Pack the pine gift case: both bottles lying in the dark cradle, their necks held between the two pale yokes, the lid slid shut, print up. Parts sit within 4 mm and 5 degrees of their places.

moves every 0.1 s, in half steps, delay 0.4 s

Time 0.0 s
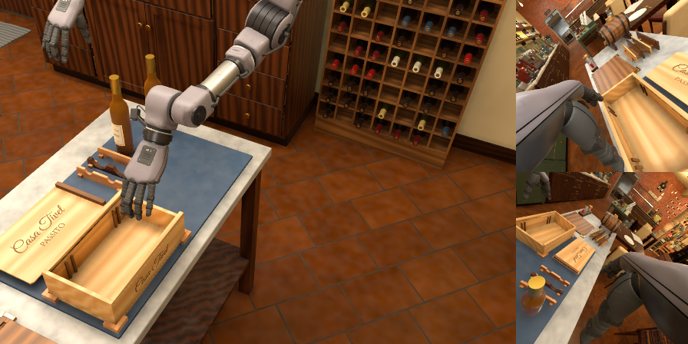C542 R379691581500600500459500409096t515488623i526605624m505606625r484606622l460602603e394616681 L442719468500600500541500591096t515512623i526395624m505394625r484394622l460398603e511648544

hold
B500499502
B502497509
B504494518
B506492527
B507489535
B508487542
B510484550
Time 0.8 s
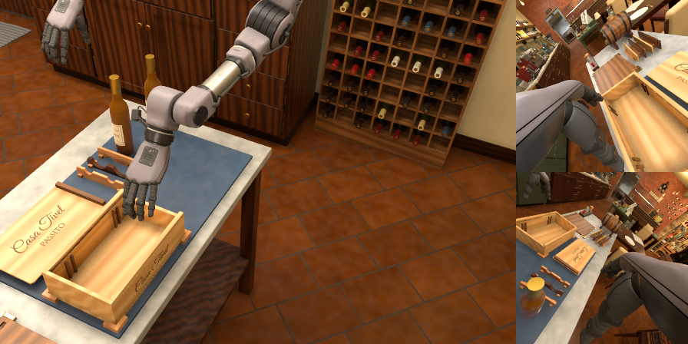C542 R378691576500600500462500407096t515488623i526605624m505606625r484606622l460602603e391616678 L445719466500600500538500593096t515512623i526395624m505394625r484394622l460398603e511648544

B512482556
B514480563
B515479568
B516478573
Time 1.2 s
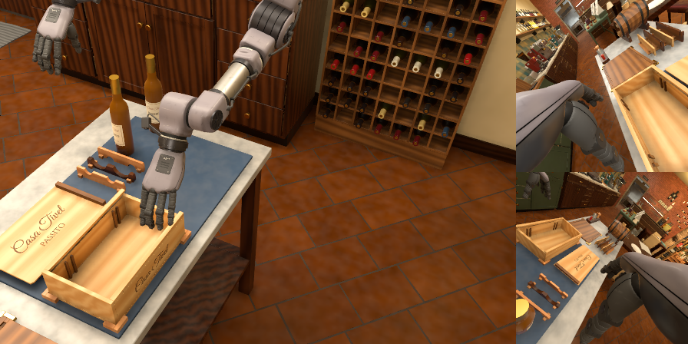C542 R377691558500600500475500403096t515488623i526605624m505606625r484606622l460602603e377616662 L458719458500600500525500597096t515512623i526395624m505394625r484394622l460398603e513648544

B517477576
B517476580
B517475580
B517475581
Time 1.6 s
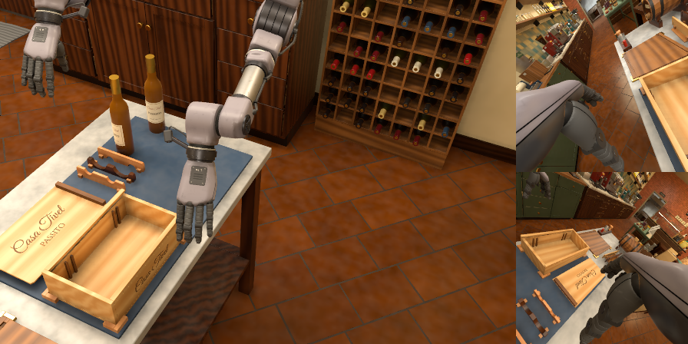C542 R378691534500600500493500400096t515488623i526605624m505606625r484606622l460602603e358616633 L477719450500600500507500600096t515512623i526395624m505394625r484394622l460398603e516648545

B518475581
B518476580
B517476576
B516477574
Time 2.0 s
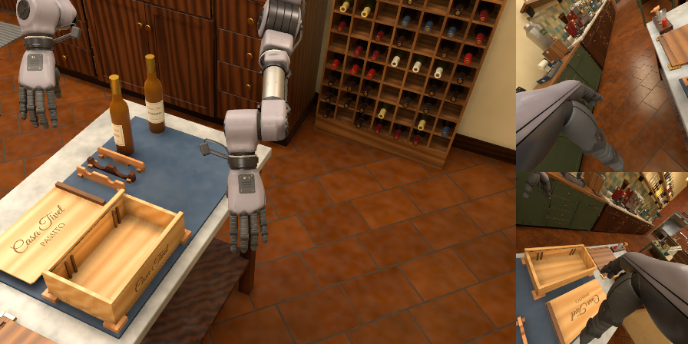C542 R388691503500600500518500402096t515488623i526605624m505606625r484606622l460602603e344616594 L504719446500600500482500598096t515512623i526395624m505394625r484394622l460398603e518648547

B515479569
B514480565
B512482558
B511484553
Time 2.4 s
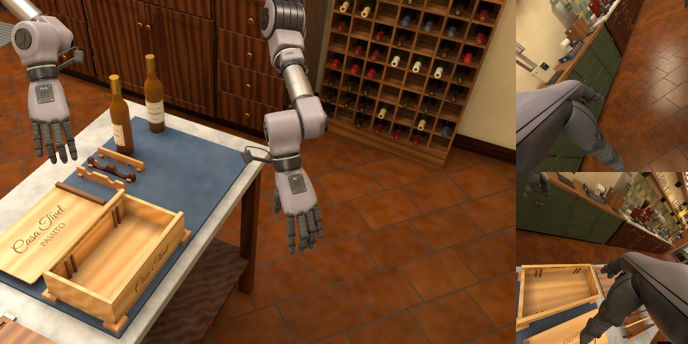C542 R404691476500600500541500409096t515488623i526605624m505606625r484606622l460602603e340616554 L530719448500600500459500591096t515512623i526395624m505394625r484394622l460398603e520648550

B509486545
B508488537
B506491528
B504494520
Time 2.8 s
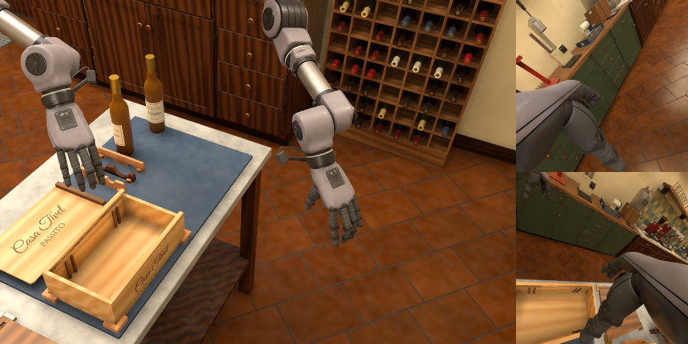C542 R420691458500600500557500418096t515488623i526605624m505606625r484606622l460602603e343616523 L550719454500600500443500582096t515512623i526395624m505394625r484394622l460398603e521648552

B502496512
hold
hold
hold
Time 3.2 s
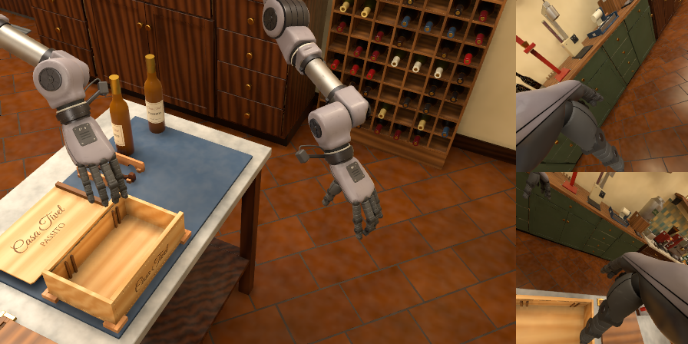C542 R431691450500600500564500423096t515488623i526605624m505606625r484606622l460602603e347616508 L560719458500600500436500577096t515512623i526395624m505394625r484394622l460398603e522648553

hold
hold
R500506500e500508500 L500508500e500508500
R500522500e500522500 L500522500e500522500
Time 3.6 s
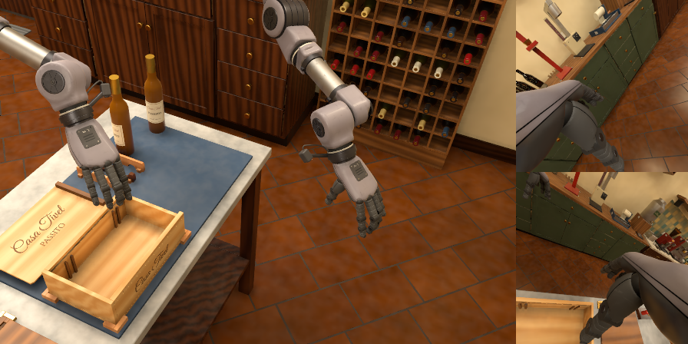C542 R431691450500600500564500424096t515488623i526605624m505606625r484606622l460602603e347616507 L560719458500600500436500576096t515512623i526395624m505394625r484394622l460398603e522648553

R500538500e502540502 L500538502e500536500
R500548500e505560515 L500548500e502540498
R502552500e508570521 L500552500e504538496
R502546500e505554511 L502544500e502538498
R500542500e500542502 L500540500e500540500
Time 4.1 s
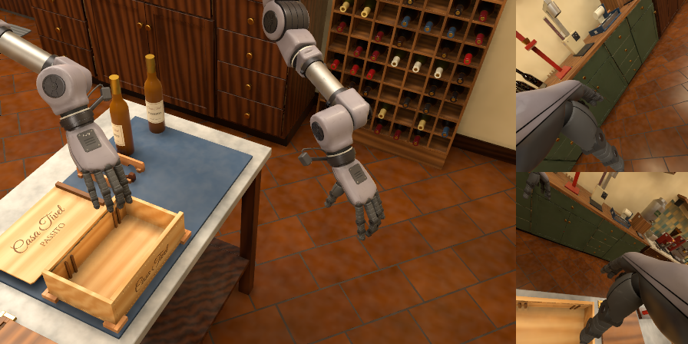C542 R431696450500600500565500424096t515488623i526605624m505606625r484606622l460602603e347621507 L560724458500600500436500576096t515512623i526395624m505394625r484394622l460398603e522652553

R498540500e498538498 L500538500e500542500
R500534500e495526489 L500534500e498542502
R500520500e491504473 L500522500e494538503
R500506500e494494479 Le496520502
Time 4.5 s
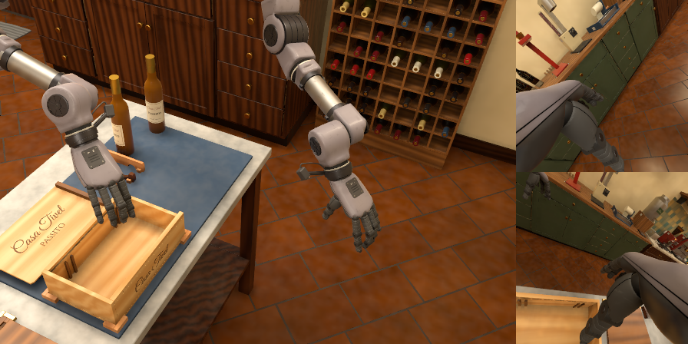C542 R431707450500600500565500424096t515488623i526605624m505606625r484606622l460602603e349634510 L560734458500600500435500576096t515512623i526395624m505394625r484394622l460398603e522661553

Re498496496
hold
hold
hold
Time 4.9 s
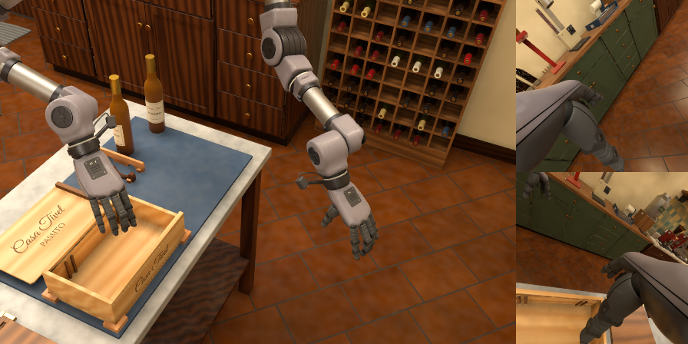C542 R431711450500600500564500424096t515488623i526605624m505606625r484606622l460602603e347636507 L559739458500600500436500576096t515512623i526395624m505394625r484394622l460398603e521668553

R497508514502498502500t500503501i500497501m500497500r500497500l500498501
R493516527504494504500t500506501i499494501m500493500r501494500l501495502
R492522541505488507500t500509501i499491501m500490500r501491500l501493503
R489528551507484511500t500510500i499490500m500489500r501490500l501494503
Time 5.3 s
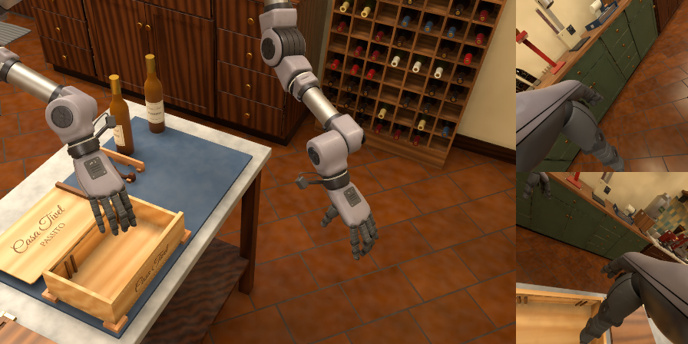C542 R431711450500600500564500424096t515488623i526605624m505606625r484606622l460602603e347636507 L560739458500600500436500576096t515512623i526395624m505394625r484394622l460398603e521668553

R487534563509478513500t500511500i499490500m500489500r501489500l501495503
R486540573513470513500t500511500i499490500m500490500r501489500l501493503
R484542579512464515500t500511500i499490500m500490500r501489500l502493502
R481544583512458515500t500511500i499490500m500489500r501489500l502492501 L500500498
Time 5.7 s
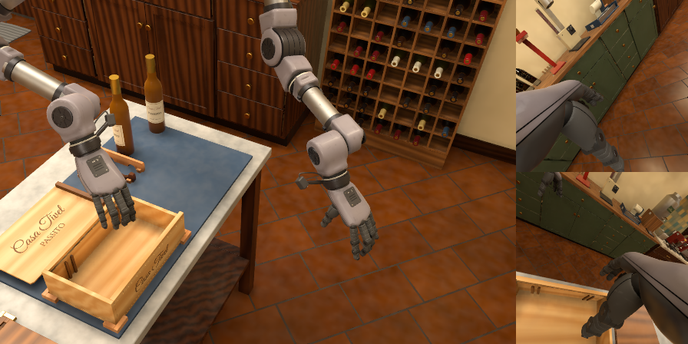C542 R428716458494600503570506429084t515497624i525595626m505596625r485597622l462596606e348641515 L560739458500600500436500576096t515512623i526395624m505394625r484394622l460398603e521668553

R481544586511452511500t500501500i500499500m500497500r500495500l502492500
R480542580509452507500t500508500i500497500m500498500r500495500l502492500
R478540578507450507500t500499500m500499500r500499500l500499500
R478540580508448503500t500504500i500496500m500495500r500496500l500498500
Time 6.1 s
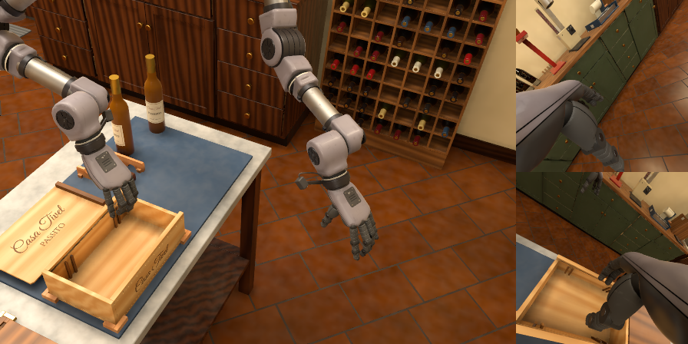C542 R424726479480598509587521456054t515512624i524581626m505581625r486581622l464585609e351648529 L560739458500600500435500576096t515512623i526395624m505394625r484394622l460398603e522668553

R476540580506448499500t500501500i500499500m500499500l501497500
R474536576504450496500t501514498i500493499m500497499
R474536576504450496500t500501500i500498500m500498500l500499500
R474536574503448492500t500502500i500498500m500499500l500499500
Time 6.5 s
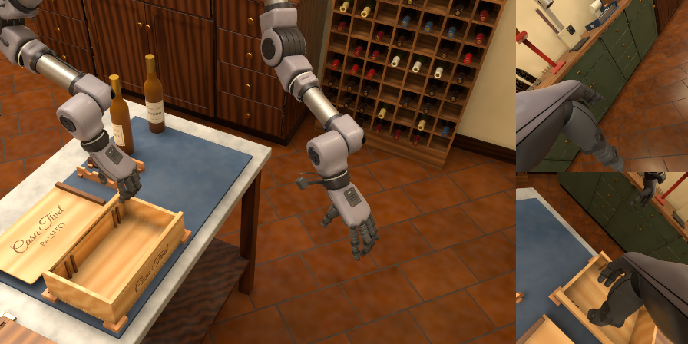C542 R419735496475597505596526493050t515514624i523579626m505579625r486578622l465580609e353650542 L560739458500600500435500576096t515512623i526395624m505394625r484394622l460398603e522668553

R472534574503448490500t499496500m500499500
R470534573503448488500t500498500m500499500
R470532571503450488500
R470532571503450486500
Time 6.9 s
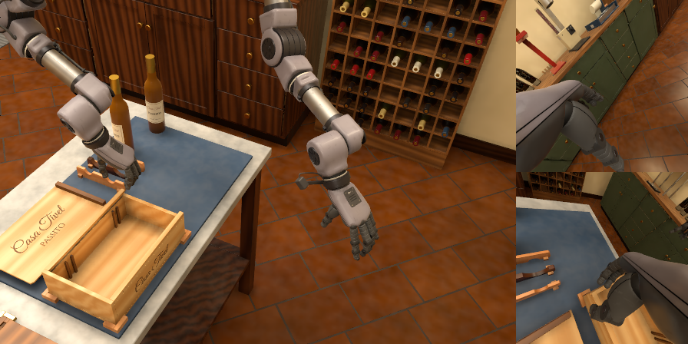C542 R415742510478597498594522526043t515519624i523576626m505577625r487576622l466578609e355649553 L560739458500600500435500576096t515512623i526395624m505394625r484394622l460398603e522668553

R471532567504450484500
R469532565504452484500
R471530561504454484500
R474528556502456484500
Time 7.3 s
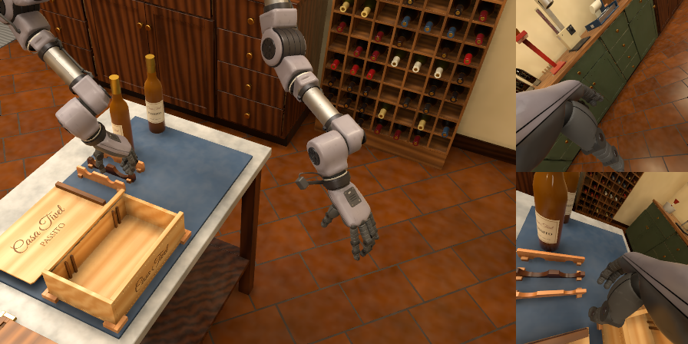C542 R408750528490599493576512564044t515517624i523576626m505576625r487576622l466577609e357648560 L560739458500600500436500576096t515512623i526395624m505394625r484394622l460398603e522668553

R477524548501460486500
R480520540503468490500
R485516529503476492500
R490514521501482494500
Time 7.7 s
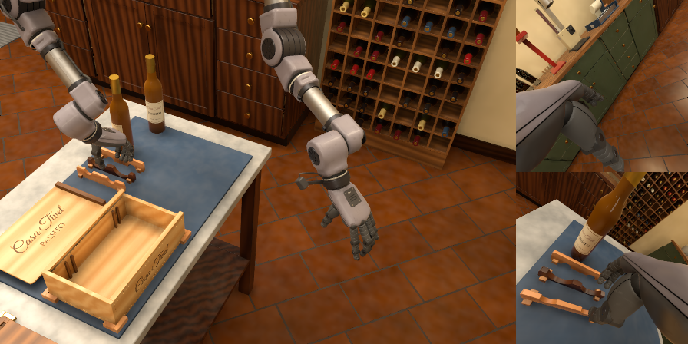C542 R403756540503600493554504584044t515517624i523576626m505576625r487576622l466577609e359648565 L560739458500600500436500576096t515512623i526395624m505394625r484394622l460398603e522668553

R495508512500490496500
hold
hold
hold
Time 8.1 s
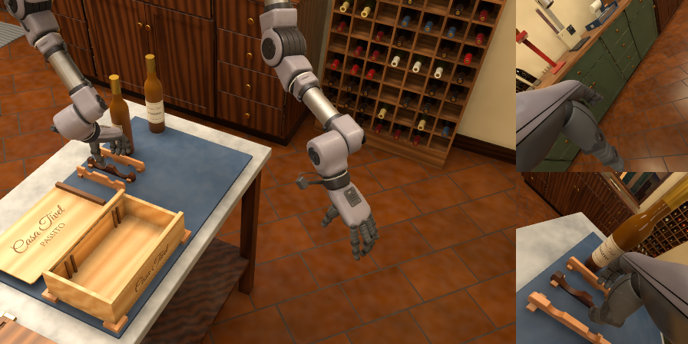C542 R400760547511599496536500593044t515517624i523576626m505576625r487576622l466577609e362649567 L560739458500600500435500576096t515512623i526395624m505394625r484394622l460398603e522668553

hold
R500512502t500503500i500496500m500497500r500496500l501496500
R500526504t500505500i499495500m500495500r500495500l501495500
R500536502i499495500r500495500l501495500
R500538500t500504500i499494500m500495500r500495500l501495500
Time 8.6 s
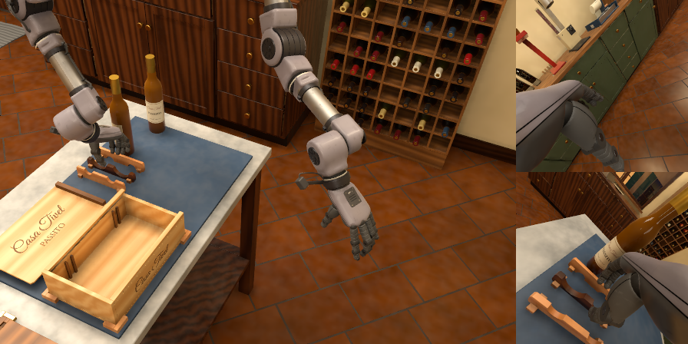C542 R400760548512599496535499594044t515517624i523576626m505576625r487576622l466577609e362649567 L560739458500600500436500576096t515512623i526395624m505394625r484394622l460398603e522668553

R500530500t500503500i499494500m500495500r500495500l501495500
R500520500t500503500i499494500m500495500r500495500l501495500
R500510500t500503500i499494500m500495500r500495500l501495500
Rt500504500i499494500m500495500r500495500l501495500
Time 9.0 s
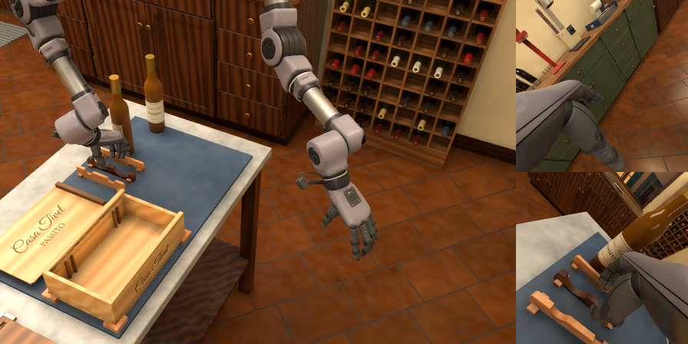C542 R400766548512599497535499594035t515522624i523571626m505572625r487571622l467572609e366654566 L560739458500600500435500576096t515512623i526395624m505394625r484394622l460398603e522668553

Ri499494500m500495500r500495500l501495500
R500500500t499504500i499494499m500495500r500495500l501495500
Rt499504500i499494499m500495500r500495500l501495500
Rt500504500i499494500m500495500r500494500l501495500
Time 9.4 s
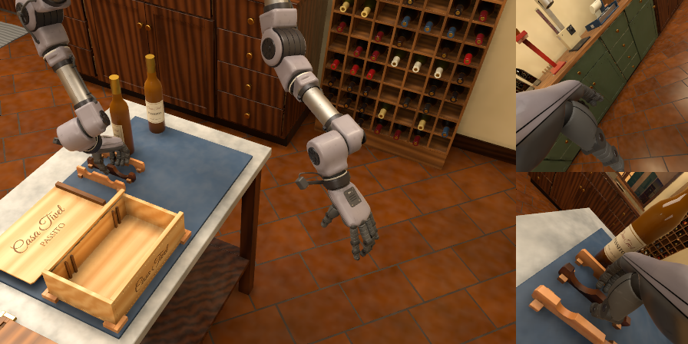C542 R400770548512599497535499594024t516525624i522563626m505565625r488565622l468565609e368656566 L560739458500600500435500576096t515512623i526395624m505394625r484394622l460398603e522668553

Rt500504500m500495500r500494500l501495500
Rt501500500i500501500m500495500r501494500l501495500
Rt500499500m500495500r500495500l501495500
Rt500501500i500499499m500497500
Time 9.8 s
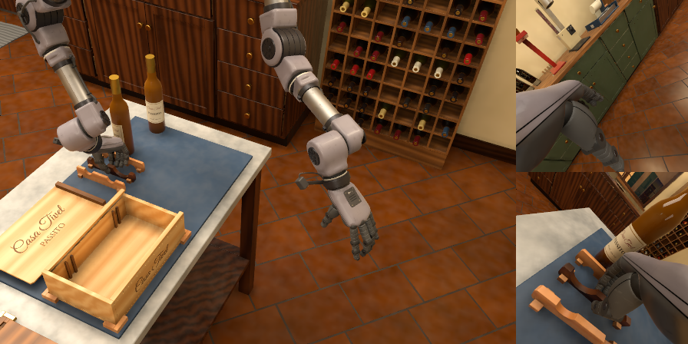C542 R400770548512599497535499594012t515530624i521556625m505558625r488558622l470558609e368656566 L560739458500600500436500576096t515512623i526395624m505394625r484394622l460398603e522668553

Rt500508499i499493499m500499499r500496500l501496500
Rt501515496i499490497m500498498
Rt502519494i499488496m500496497
hold
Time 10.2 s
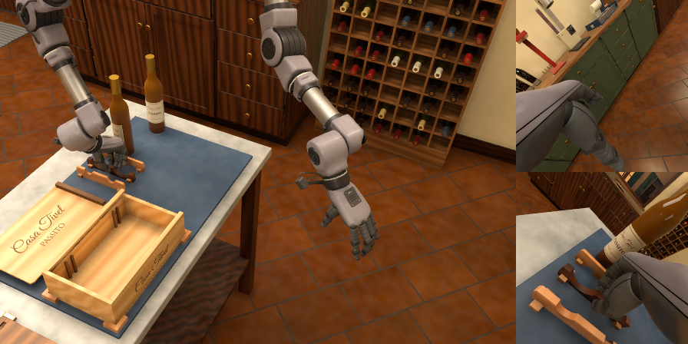C542 R400770548512599497535499594011t515530624i521557625m505554626r489552622l471553609e368656566 L560739458500600500436500576096t515512623i526395624m505394625r484394622l460398603e522668553

Ri499487495m500494497r500498500l500499500
hold
hold
hold
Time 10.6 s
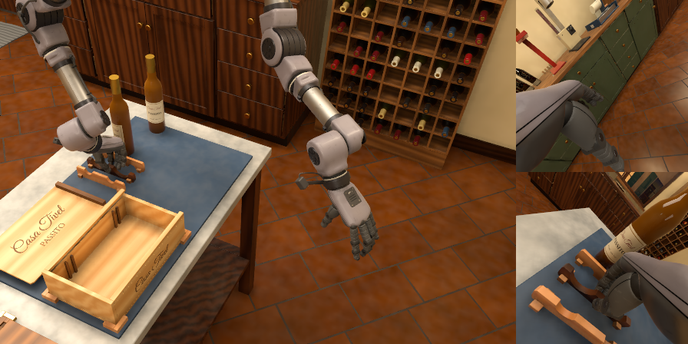C542 R400770548512599497535499594007t515533624i521555626m505555625r489549622l471550609e368656566 L560739458500600500435500576096t515512623i526395624m505394625r484394622l460398603e522668553

R500492500
R500480498
R501464488500498500500
R505452474
R509442455502498498500
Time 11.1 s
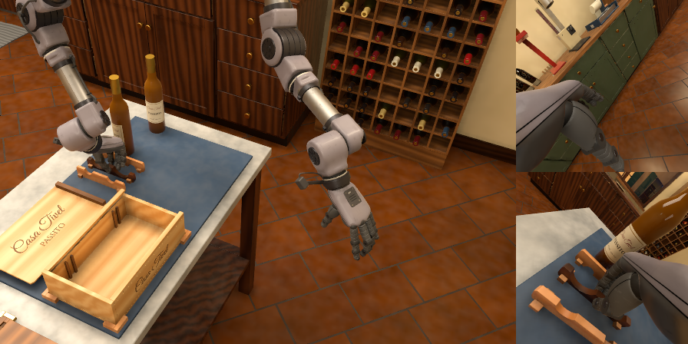C542 R400769548512599497535499594007t515533624i521555626m505554625r489547622l471549609e367656566 L560739458500600500436500576096t515512623i526395624m505394625r484394622l460398603e522668553

R514438439
R516438423500498498500
R517442411500498498500
R518450403500498498500
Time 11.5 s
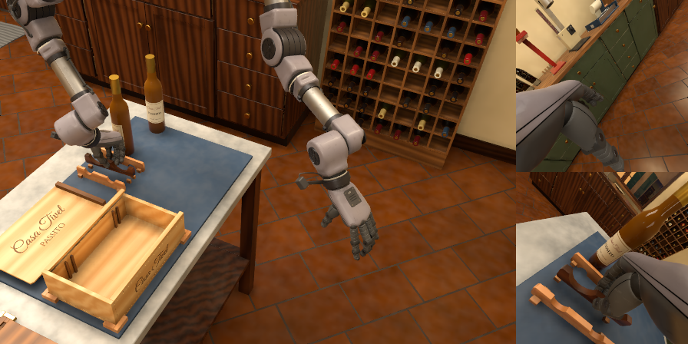C542 R401759543512599497534498594007t515533624i521554626m505554625r489547622l471549609e361651563 L560739458500600500436500576096t515512623i526395624m505394625r484394622l460398603e522668553

R519456399500498496500m500495498
R519462397
R517466393
R517472393
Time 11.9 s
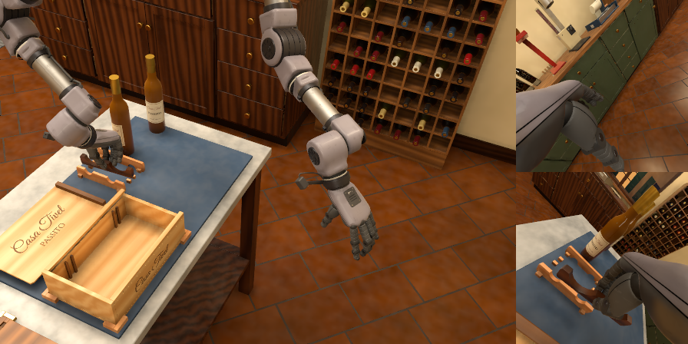C542 R405746522513599498533498595007t514533624i521554626m505554625r489547622l471549609e351646544 L560739458500600500435500576096t515512623i526395624m505394625r484394622l460398603e522668553

R515480395
R515486393
R515492391500500500500
R515500393
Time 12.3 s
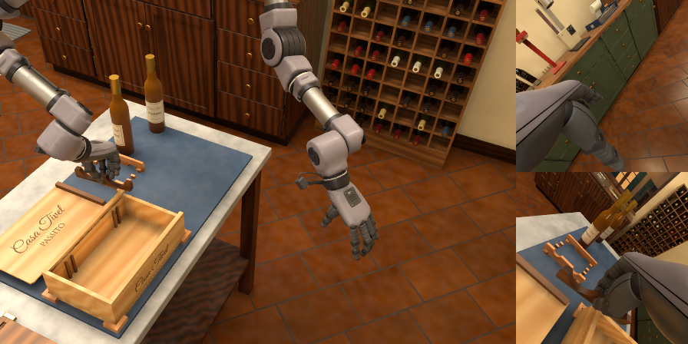C542 R408739501514599498532497595007t514533624i521554626m505555626r489547622l471549609e348642518 L560739458500600500435500576096t515512623i526395624m505394625r484394622l460398603e522668553

R515506395498502502500
R513512393498502504500
R511516395
R510522403498502504500
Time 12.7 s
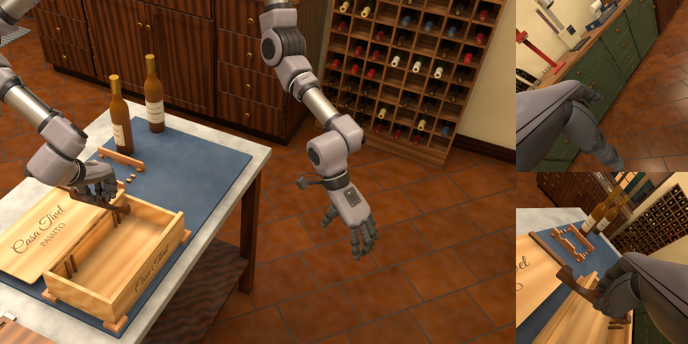C542 R411737477514599498532497595007t514533624i521554626m505555626r489547622l471549609e355647504 L560739458500600500435500576096t515512623i526395624m505394625r484394622l460398603e522668553

R509526412
R507524434
R505520454498500504500
R502512476
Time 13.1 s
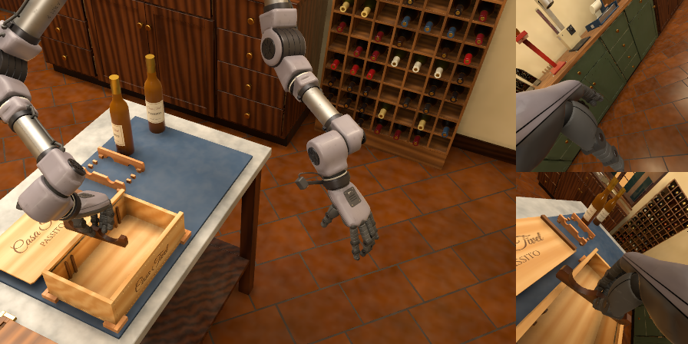C542 R414741452513599497534498594007t514533624i521554626m505555626r489547622l471549609e371660496 L560739458500600500435500576096t515512623i526395624m505394625r484394622l460398603e522668553

Rt504517495i499487495m500495498
hold
R498502502
hold
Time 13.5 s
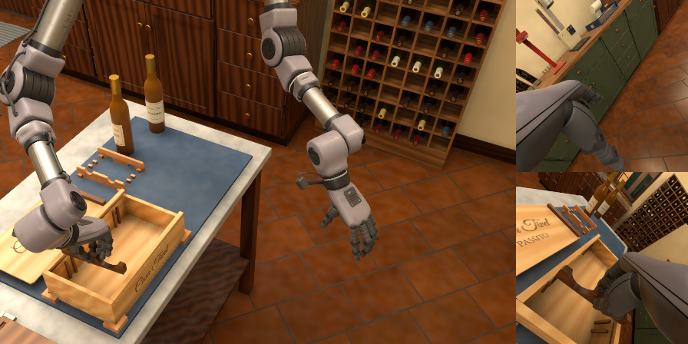C542 R415744443511599497534499594007t514533624i521554626m505555626r489547622l471549609e383665491 L560739458500600500435500576096t515512623i526395624m505394625r484394622l460398603e522668553

hold
hold
R500504500500504500500
R500508500502508498500
R500516500504508498500
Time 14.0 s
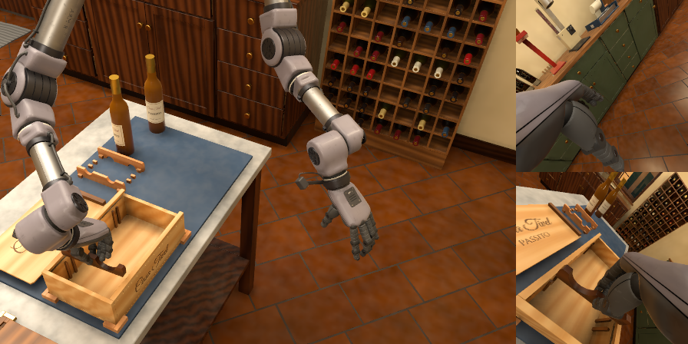C542 R415745444511599496534500594007t515533624i521554626m505555626r489547622l471549609e383665491 L560739458500600500436500576096t515512623i526395624m505394625r484394622l460398603e522668553

R500520500504506498500
R502526502
R500530500500502500500
R500534500
R500536500
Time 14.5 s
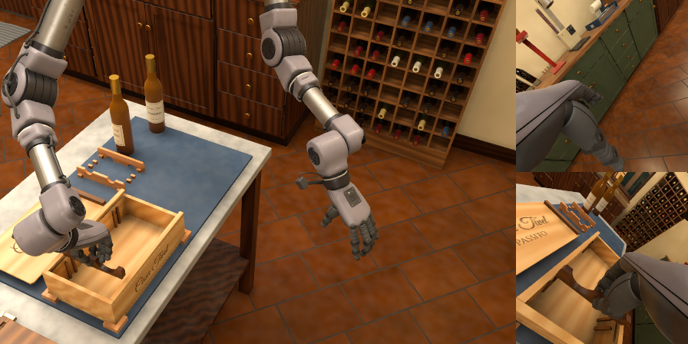C542 R415747444512599498539497592007t515533624i521554626m505555626r489547622l471549609e385666490 L560739458500600500435500576096t515512623i526395624m505394625r484394622l460398603e522668553

R500542500498500502500
R500544500496500502500
R500544500496500502500
R500540500
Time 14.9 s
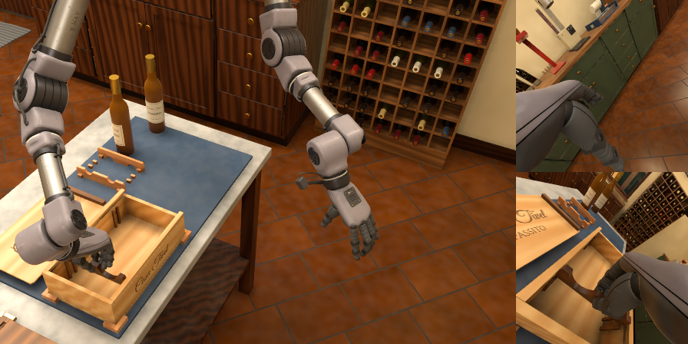C542 R415755444512599499540496592007t515533624i521554626m505555626r489547622l471549609e392668489 L560739458500600500435500576096t515512623i526395624m505394625r484394622l460398603e522668553

R500532498498500502500
R500522498
R500512500498500502500
Ri499486494m500496498
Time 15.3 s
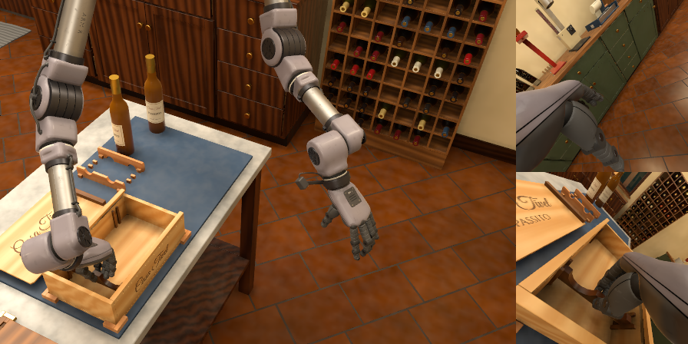C542 R415764444512599497540498592007t515533624i521554626m505555626r489547622l471549609e402669485 L560739458500600500435500576096t515512623i526395624m505394625r484394622l460398603e522668553

hold
hold
Rt503513496i499489496m500497499
R500498500t501505499i500497499m500499500
